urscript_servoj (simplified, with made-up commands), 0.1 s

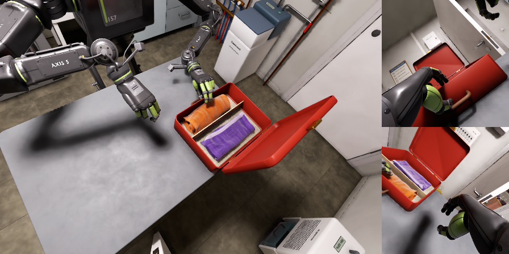R joints 85 51 -82 128 47 -75 69, 467 -130 170, 17 5 -98, 96 21 17, 32, tips 14 23 125, 24 70 126, 6 71 125, -10 40 66, -22 39 59. L joints 28 52 -69 121 -53 -52 100, 488 137 67, 78 -19 -59, -58 14 -80, 43, tips 14 -22 124, 23 -80 125, 6 -79 125, -10 -41 66, -22 -39 59. Torso joints 426. Base. Camera 761 -294 737, -26 39 -88, 61 78 16
right: servoj([1.4792, 0.8965, -1.4313, 2.2410, 0.8206, -1.3107, 1.1990])
right: rq_move(169)
right: set_thumb([0.014, 0.023, 0.125])
right: set_index([0.024, 0.070, 0.126])
right: set_middle([0.006, 0.071, 0.125])
right: set_ring([-0.010, 0.040, 0.066])
right: set_little([-0.022, 0.039, 0.059])
left: servoj([0.4933, 0.9080, -1.2065, 2.1080, -0.9175, -0.9079, 1.7490])
left: rq_move(141)
left: set_thumb([0.014, -0.022, 0.124])
left: set_index([0.023, -0.080, 0.125])
left: set_middle([0.006, -0.079, 0.125])
left: set_ring([-0.010, -0.041, 0.066])
left: set_little([-0.022, -0.039, 0.059])
set_torso([0.426])
set_base([0.000, 0.000, 0.0000])

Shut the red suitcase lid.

right: servoj([1.4799, 0.8946, -1.4314, 2.2366, 0.8224, -1.3097, 1.1967])
right: rq_move(168)
right: set_index([0.024, 0.071, 0.126])
right: set_little([-0.021, 0.039, 0.058])
left: servoj([0.4765, 0.8926, -1.2105, 2.0693, -0.9620, -0.8988, 1.7856])
left: rq_move(88)
left: set_thumb([0.016, 0.000, 0.124])
left: set_index([0.024, -0.080, 0.125])
left: set_little([-0.022, -0.040, 0.059])
set_base([0.000, 0.000, 0.0001])
